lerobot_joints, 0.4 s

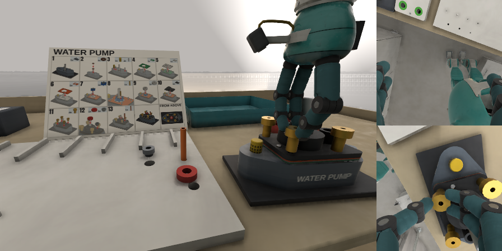R joints 59 91 -37 136 101 -92 97, 311 -295 114, -1 0 -100, 82 -58 0, 16, tips 0 -17 145, 12 16 146, -12 17 146. L joints 138 85 -83 101 -51 114 -37, 344 276 398, 0 0 -100, 0 -100 0, 126, tips 0 75 145, 12 -74 147, -12 -74 147. Torso joints 473. Base. Head -29 18. Camera 190 -44 189, 83 -45 -31, -48 -88 0
{"right_j1.pos": 59.0, "right_j2.pos": 91.4, "right_j3.pos": -36.7, "right_j4.pos": 135.8, "right_j5.pos": 100.6, "right_j6.pos": -92.1, "right_j7.pos": 96.7, "right_grip.pos": 12, "right_thumb_x.pos": 0.0, "right_thumb_y.pos": -16.6, "right_thumb_z.pos": 144.7, "right_index_x.pos": 11.5, "right_index_y.pos": 15.6, "right_index_z.pos": 145.9, "right_middle_x.pos": -11.5, "right_middle_y.pos": 16.6, "right_middle_z.pos": 146.2, "left_j1.pos": 137.8, "left_j2.pos": 84.6, "left_j3.pos": -82.6, "left_j4.pos": 100.6, "left_j5.pos": -50.9, "left_j6.pos": 114.3, "left_j7.pos": -36.9, "left_grip.pos": 100, "left_thumb_x.pos": 0.0, "left_thumb_y.pos": 75.1, "left_thumb_z.pos": 145.4, "left_index_x.pos": 11.5, "left_index_y.pos": -74.1, "left_index_z.pos": 146.5, "left_middle_x.pos": -11.5, "left_middle_y.pos": -74.1, "left_middle_z.pos": 146.5, "t1.pos": 473.3, "forward.pos": 0.0, "left.pos": 0.0, "turn_left.pos": 0.0, "pan.pos": -28.6, "tilt.pos": 18.3}

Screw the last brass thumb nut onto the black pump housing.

{"right_j1.pos": 57.2, "right_j2.pos": 90.9, "right_j3.pos": -34.5, "right_j4.pos": 135.6, "right_j5.pos": 100.7, "right_j6.pos": -93.1, "right_j7.pos": 56.7, "right_grip.pos": 16, "right_thumb_x.pos": 0.0, "right_thumb_y.pos": -18.6, "right_thumb_z.pos": 144.7, "right_index_x.pos": 11.5, "right_index_y.pos": 17.6, "right_index_z.pos": 145.9, "right_middle_x.pos": -11.5, "right_middle_y.pos": 18.6, "right_middle_z.pos": 146.2, "left_j1.pos": 137.8, "left_j2.pos": 84.6, "left_j3.pos": -82.6, "left_j4.pos": 100.6, "left_j5.pos": -50.9, "left_j6.pos": 114.3, "left_j7.pos": -36.9, "left_grip.pos": 100, "left_thumb_x.pos": 0.0, "left_thumb_y.pos": 75.1, "left_thumb_z.pos": 145.4, "left_index_x.pos": 11.5, "left_index_y.pos": -74.1, "left_index_z.pos": 146.5, "left_middle_x.pos": -11.5, "left_middle_y.pos": -74.1, "left_middle_z.pos": 146.5, "t1.pos": 473.3, "forward.pos": 0.1, "left.pos": 0.0, "turn_left.pos": 0.0, "pan.pos": -28.4, "tilt.pos": 18.2}
